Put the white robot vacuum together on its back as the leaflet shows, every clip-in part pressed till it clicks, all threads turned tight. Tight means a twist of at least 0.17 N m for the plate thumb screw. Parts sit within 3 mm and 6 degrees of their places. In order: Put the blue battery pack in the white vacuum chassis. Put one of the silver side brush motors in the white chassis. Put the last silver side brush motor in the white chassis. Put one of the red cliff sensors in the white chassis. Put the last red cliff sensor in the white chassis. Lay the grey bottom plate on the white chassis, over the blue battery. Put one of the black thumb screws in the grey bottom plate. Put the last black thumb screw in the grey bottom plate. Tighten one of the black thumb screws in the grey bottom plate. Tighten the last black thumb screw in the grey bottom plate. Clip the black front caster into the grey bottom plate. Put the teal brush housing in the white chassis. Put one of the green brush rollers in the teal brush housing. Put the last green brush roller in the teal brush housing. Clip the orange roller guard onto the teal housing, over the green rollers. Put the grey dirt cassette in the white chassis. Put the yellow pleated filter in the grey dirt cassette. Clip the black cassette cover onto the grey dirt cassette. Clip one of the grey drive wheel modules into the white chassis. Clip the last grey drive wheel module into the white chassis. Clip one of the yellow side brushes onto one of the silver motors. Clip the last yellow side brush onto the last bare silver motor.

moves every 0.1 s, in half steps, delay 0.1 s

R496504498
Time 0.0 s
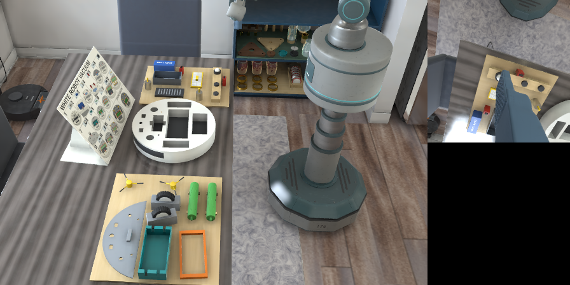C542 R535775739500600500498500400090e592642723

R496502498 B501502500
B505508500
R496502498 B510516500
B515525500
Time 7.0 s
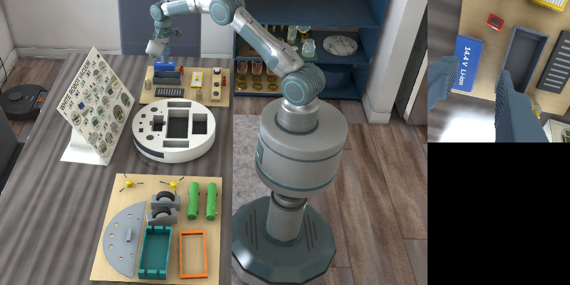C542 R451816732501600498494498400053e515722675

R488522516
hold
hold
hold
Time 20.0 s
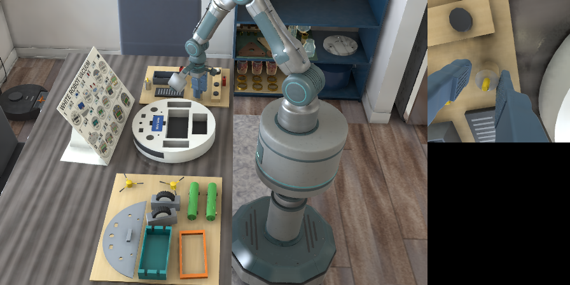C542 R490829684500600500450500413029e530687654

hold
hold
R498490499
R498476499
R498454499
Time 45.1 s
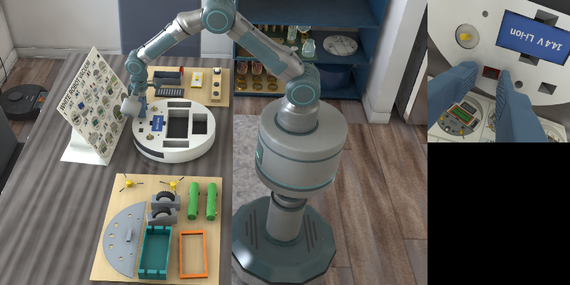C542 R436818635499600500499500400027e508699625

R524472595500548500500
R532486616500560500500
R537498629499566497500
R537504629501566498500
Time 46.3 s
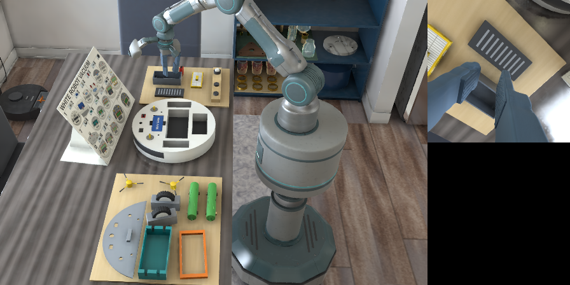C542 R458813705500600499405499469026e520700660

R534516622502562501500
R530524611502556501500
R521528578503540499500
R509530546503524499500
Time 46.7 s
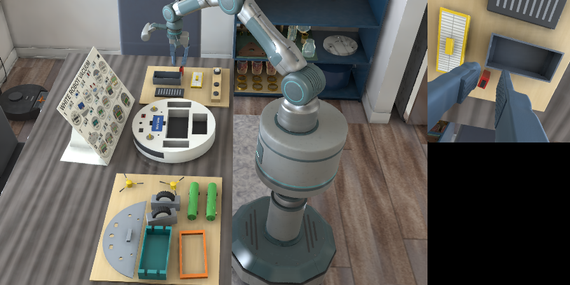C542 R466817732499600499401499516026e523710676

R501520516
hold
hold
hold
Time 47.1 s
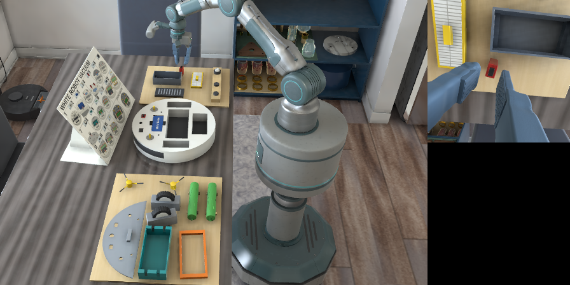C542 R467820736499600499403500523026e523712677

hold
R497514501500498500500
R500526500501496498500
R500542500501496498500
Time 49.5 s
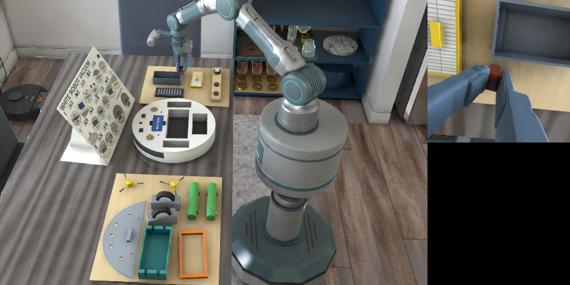C542 R468830735500600500402500521014e522717679

R498490499
R498474499
R498450499
R497436497
R491434481500498500500
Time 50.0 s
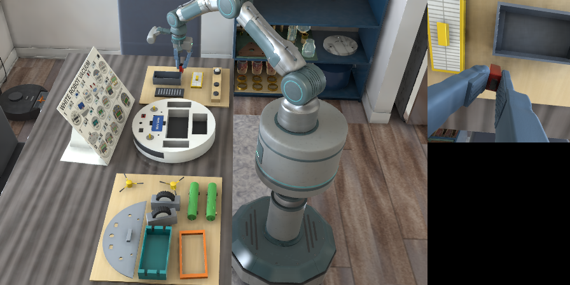C542 R469823735500600500402500521014e524712677

R486444458
R475458425500496500500
R467468395498496499500
R462480377498494499500
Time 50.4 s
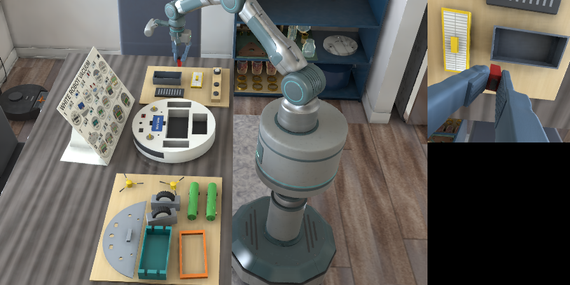C542 R466812728499600500402499519014e524705671

R462488372498494499500
R462492372500494500500
R463494371500494500500
R461496370498494499500
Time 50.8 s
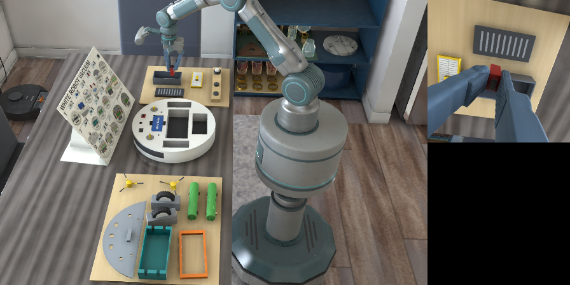C542 R458809700499600501401499515014e522694654

R461496370498494499500
R460496371498494499500
R463496371499494502500
R463496371497494501500
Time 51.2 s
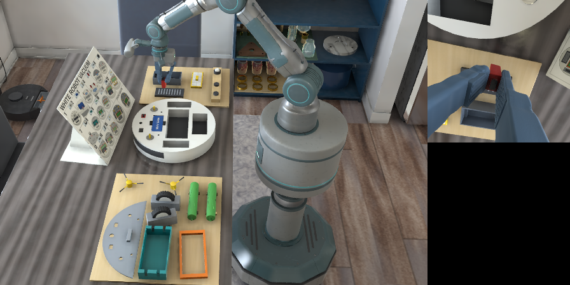C542 R451807674500600501401500511014e519691641

R461496370497494501500
R460494371498494499500
R461496370500494500500
R461498370500494500500
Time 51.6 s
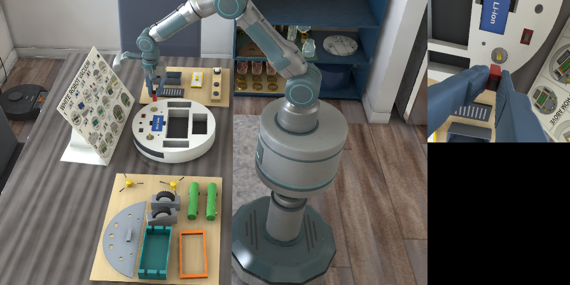C542 R444806651499600500400499507014e517690632

R460504371499494502500
R462516381497494501500
R468526397497494501500
R477534430
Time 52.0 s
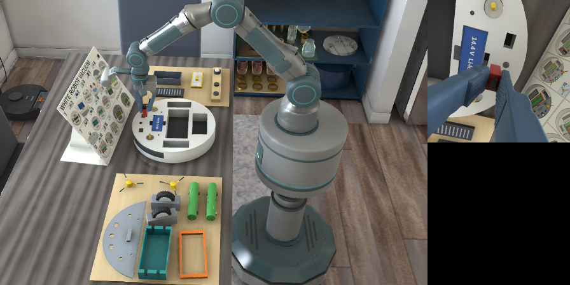C542 R437807623499600501400499503014e511693617

R485534465
R492524488
R496510498
hold
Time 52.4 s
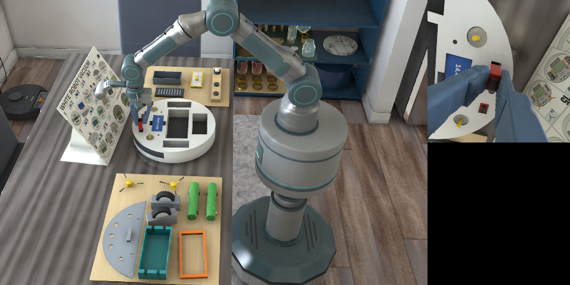C542 R434812615499600500400499501014e509696615

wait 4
R496504500
hold
hold
hold
R497510503
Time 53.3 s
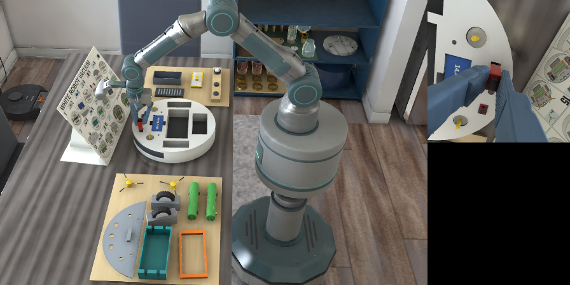C542 R434812616499600500400499502014e509696615

R497516503
R495522502
R496524500
R496530500
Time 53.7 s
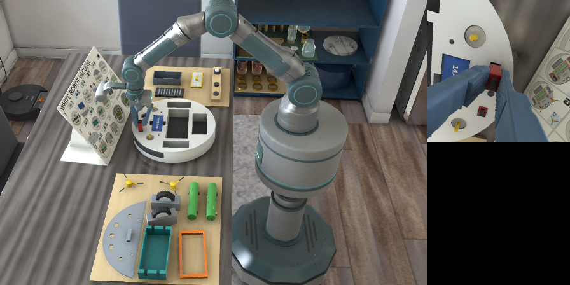C542 R434815616499600500400499502014e508698616

R497532501
R497528501
R497522501
hold
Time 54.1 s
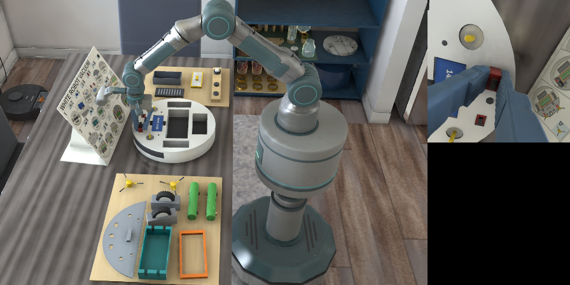C542 R434820616499600500400499501014e506699616

hold
hold
R496504500500500500510
R493504501500500500507
hold
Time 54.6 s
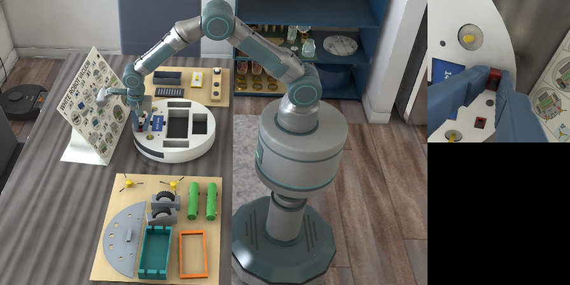C542 R434821616499600500400499502014e506700616

hold
hold
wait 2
R498490499
R498476495500498500500
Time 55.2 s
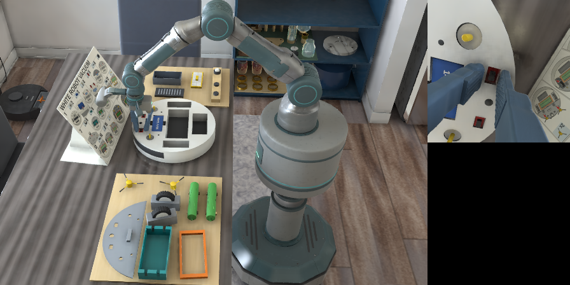C542 R434821616498600500400498502021e506700616

R498464471500490500500
R500466443500480500538
R498478409500468500500
R501490384499460502500
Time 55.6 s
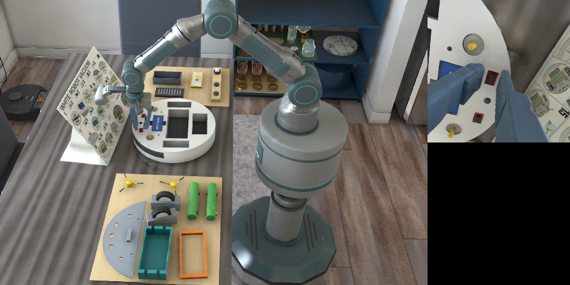C542 R434815611498600500400498495021e508697613

R502504371499454502500
R503510369499454502500
R502514371499454502500
R501514368497454501500
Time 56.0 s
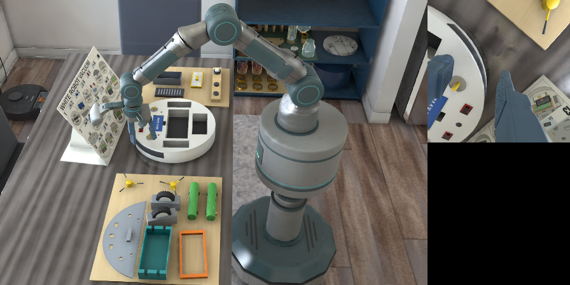C542 R435814583497600500408497462059e509698598

R501512368497454503500
R503514369497454503500
R502514371497454503500
R500514370496454500500
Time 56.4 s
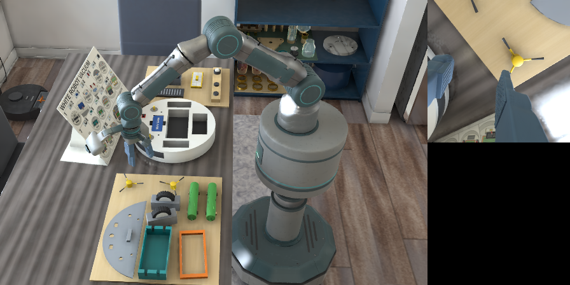C542 R436816556496600498425495434059e509703585

R500516370496456500500
R502516371496456500500
R503514369496454500500
R501512368495454502500
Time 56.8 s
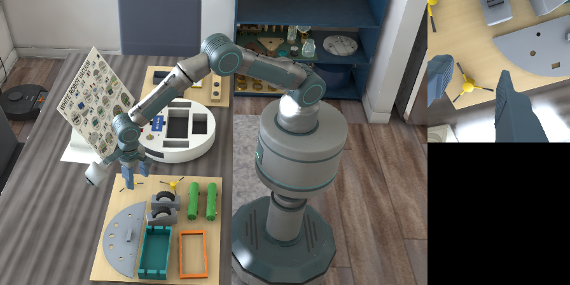C542 R437819530497600495449494414059e509713572

R500516370495454502500
R501518373496456500500
R502526377496458500500
R499530387496462500500
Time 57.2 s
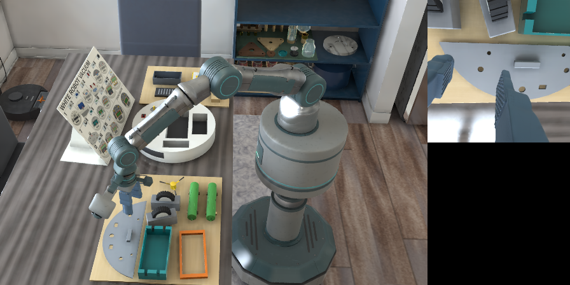C542 R438821504498600493479492403059e508728559

R497534421497474501500
R494532455497486501500
R492520483497494501500
hold
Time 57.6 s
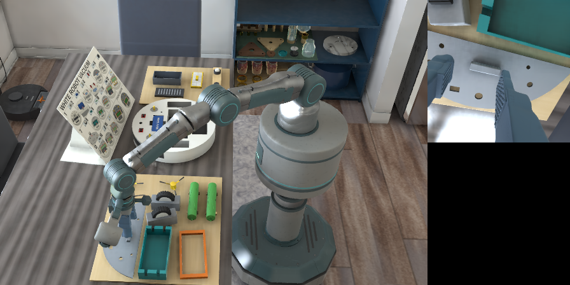C542 R439827490499600491496491400059e508742553

hold
hold
R494516495498500499500
R494528493
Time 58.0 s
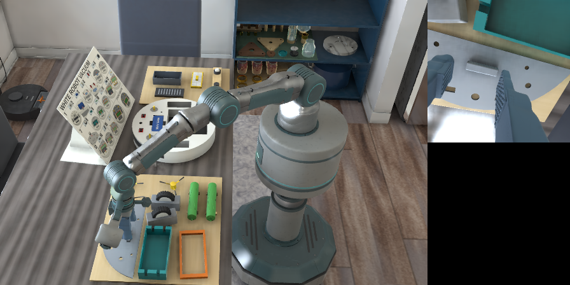C542 R439827490499600491496491401059e507742553

R494534493
R494528495500500500494
R494522499
R495520502
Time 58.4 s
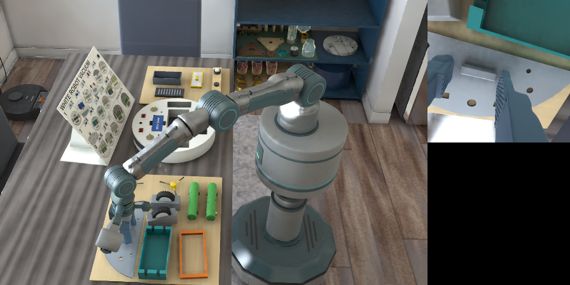C542 R439833489499600490496490401053e507746553

R495514502
R496512500
hold
hold
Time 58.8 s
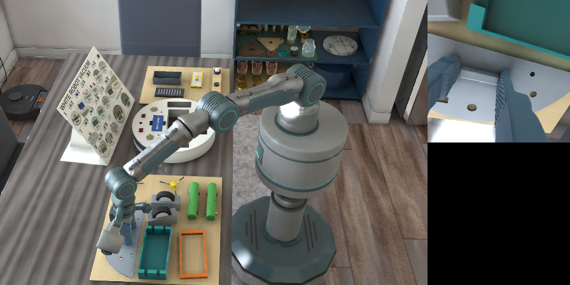C542 R439834490499600491496491401053e507746553

R494510499498500499485
hold
hold
hold
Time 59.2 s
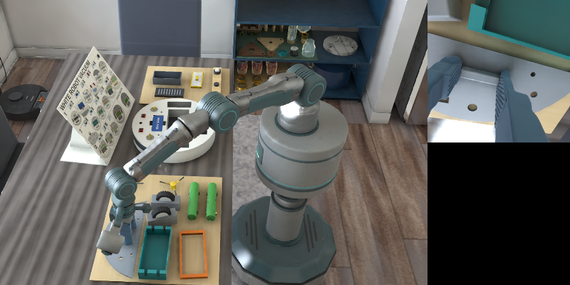C542 R439834490499600491496491400049e507747553

hold
hold
R495498497
R495480497
R495444497
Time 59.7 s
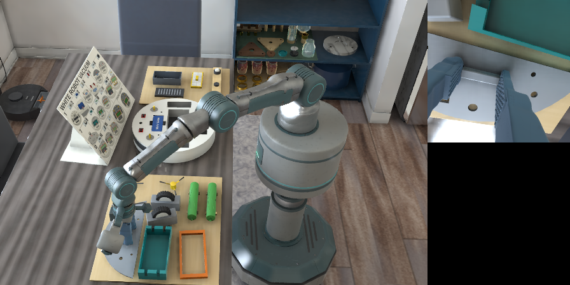C542 R439833490499600490496490401049e507745553

R496416500
R497412512
R499430530
R500448566501498498500
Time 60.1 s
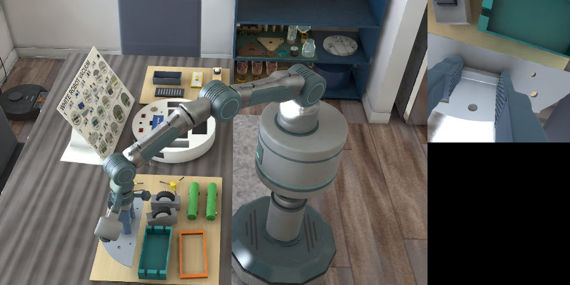C542 R439819491499599490496490401049e508736554

R505460604
R508474631
R508484640
R509494643
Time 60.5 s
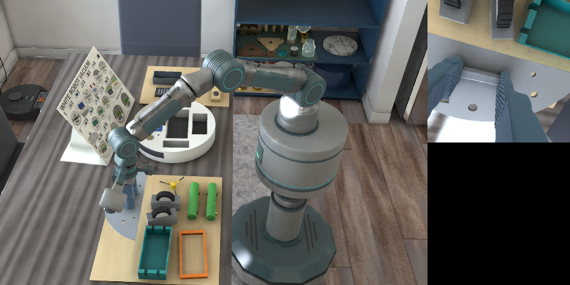C542 R440811512499599489497489401049e511716565

R509496643
R509496643503498497500
R509498643
R507498642
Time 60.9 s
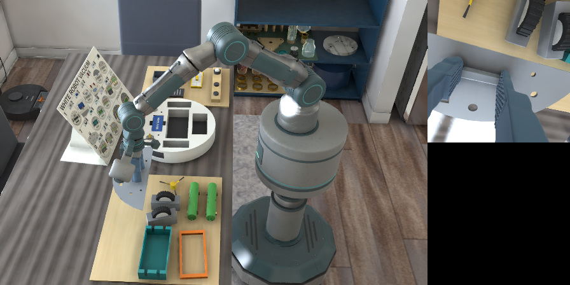C542 R443810544500599490498490401049e514698584

R507498642503500499500
R507496642
R509496643
R509496643503498499500
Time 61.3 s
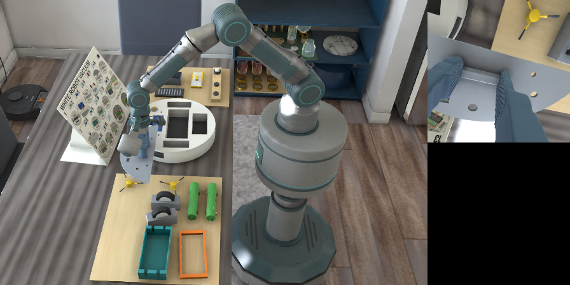C542 R445809569500599490498490401049e515692594

R507498642
R507500642
R507500642
R505506637
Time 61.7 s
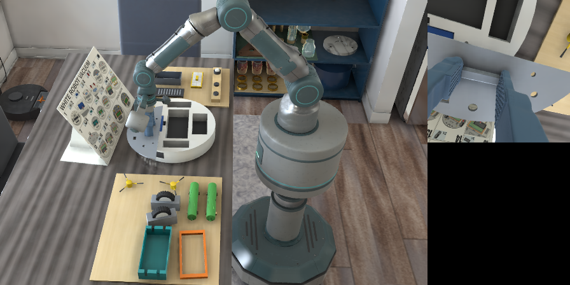C542 R448808598500599490499490401049e518687608

R505514623
R503524589
R500528553503498499500
R497522521
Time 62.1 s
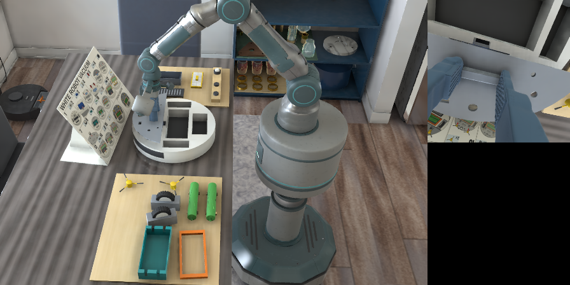C542 R450811620500600490500490400049e518687621

hold
hold
hold
hold
R496510498
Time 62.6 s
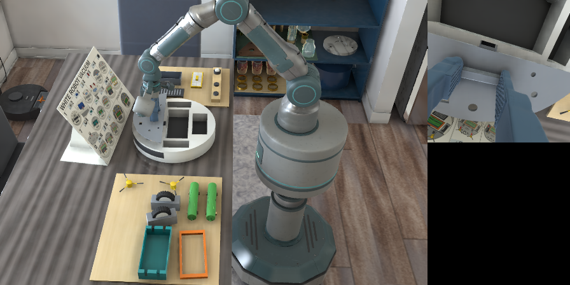C542 R450812621500600491500491400049e517688621

R495516497
R495522497
R496522500
R498526499
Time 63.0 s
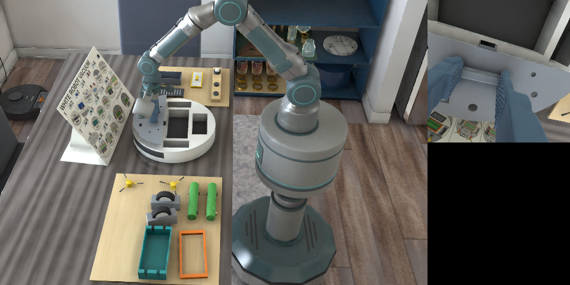C542 R449814621500600491500491400049e516689621

R498526499
R496524498
R496518500
R496512500
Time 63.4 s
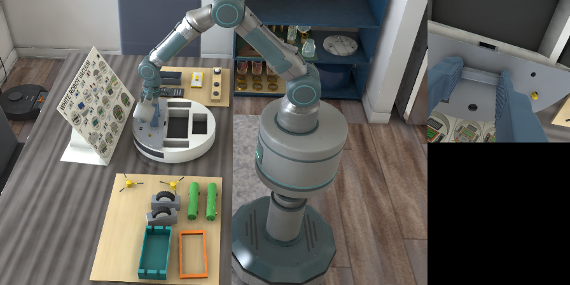C542 R449819621500600491500491400049e513692621

hold
hold
R496504500500500500510
R496504498500500500507
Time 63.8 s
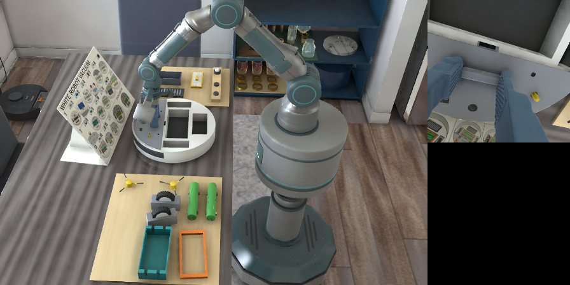C542 R449820621500600491500491400049e513692621

R496502498
hold
R496500498
hold
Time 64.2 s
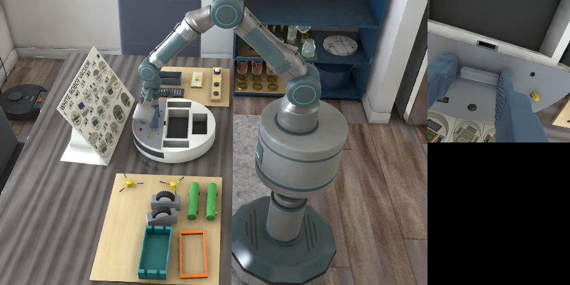C542 R449820620500600491500491400056e513692621

hold
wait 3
R498486499
R501470503500500500476
R514460517
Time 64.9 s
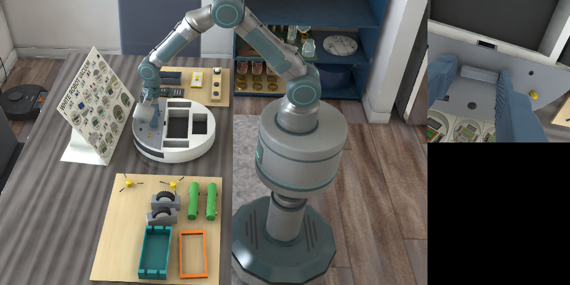C542 R449816620500600491500491400053e515690621

R532462537498502499500
R556474565496502498500
R577490586496502498500
R589506598496502500500
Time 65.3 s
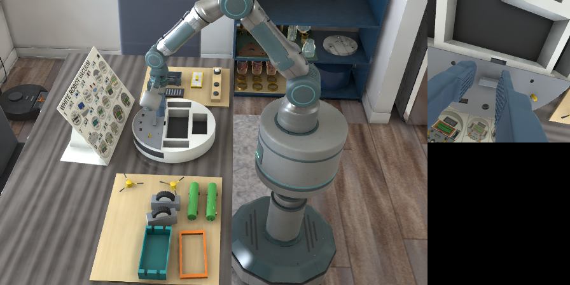C542 R460810632500599489499489401032e524683627

R591512599494502499500
R592516602
R592518602496500498500
R592518602496502498500
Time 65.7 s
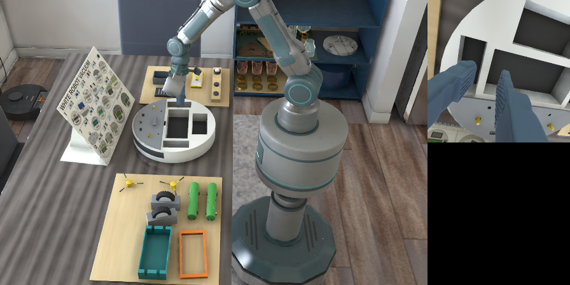C542 R479813652499599485498485401032e533679638

R593520600496502498500
R590520601496502498500
R589522598
R586528595497502497500
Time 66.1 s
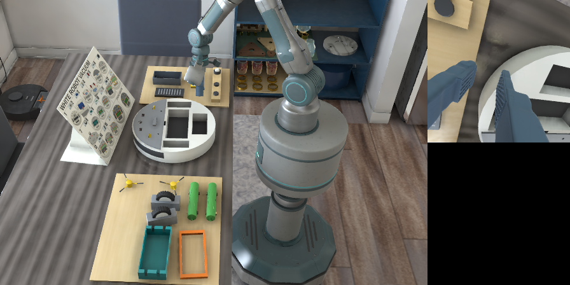C542 R498816672498598481497481402032e540679650

R579534587
R555536563499500497500
R530534536
R509522513501500498500
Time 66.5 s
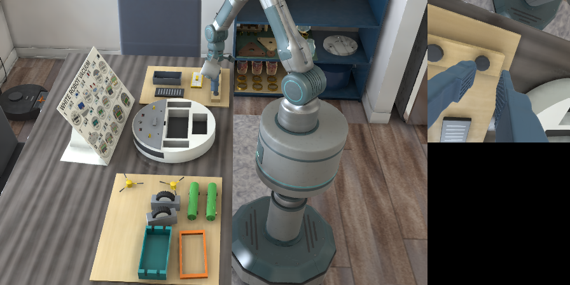C542 R510822685499598479497479402032e544681659

R502510505
hold
hold
hold
R496514498
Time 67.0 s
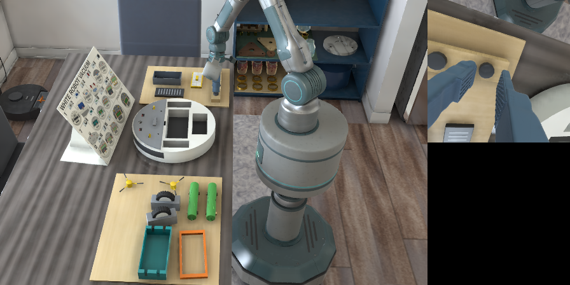C542 R511823686499598479496479402032e543683661

R496526498
R498530499
R497526501502500501495
R497520501
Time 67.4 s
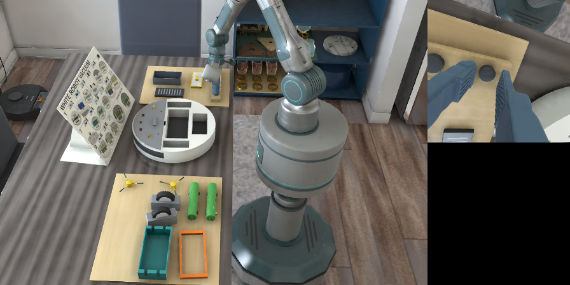C542 R511828686499598480496480402032e541685663

R497516501
R499512502
R499510502
R498510499
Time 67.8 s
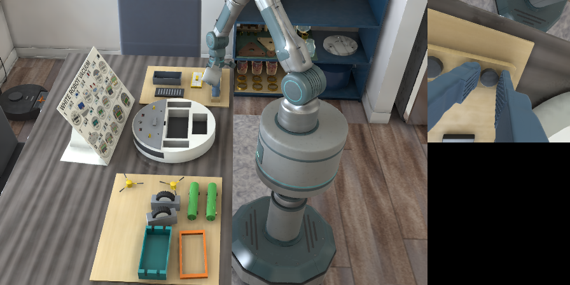C542 R511830687499598480497480402026e540686664

R498510499498500499486
hold
hold
hold
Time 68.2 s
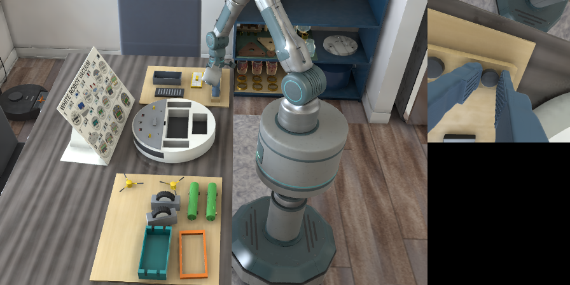C542 R511830687499598480497480402022e540687665

hold
hold
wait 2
R499496497
R499480497
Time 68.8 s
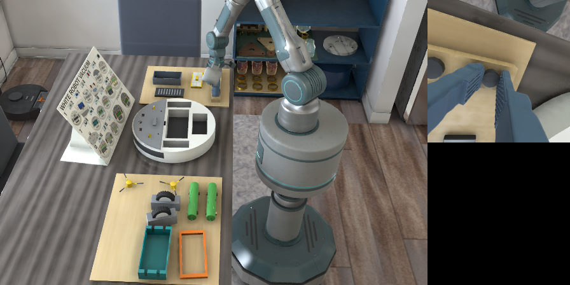C542 R511830687499598480496480402021e540687665

R499456497
R495440496500498500500
R487440481500492500500
R473448463501484498500
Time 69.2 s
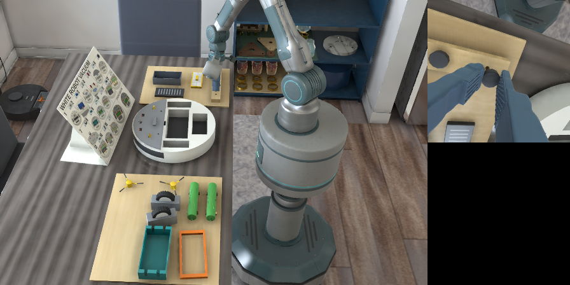C542 R510819686499598480499480402021e545681659

R453460434501472498500
R437470412500462500500
R429480397498456499500
R428488394498454499500
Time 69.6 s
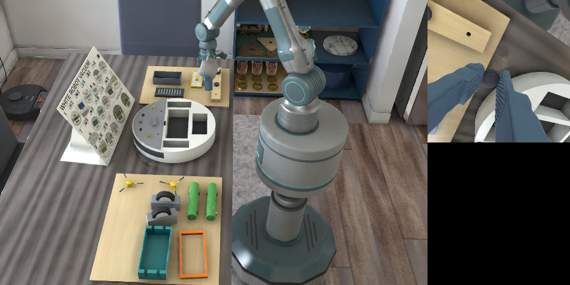C542 R501813672504598481518481403021e543677650

R426492393498452499500
R427496391497452501500
R425496390497452501500
R424496392497454501500
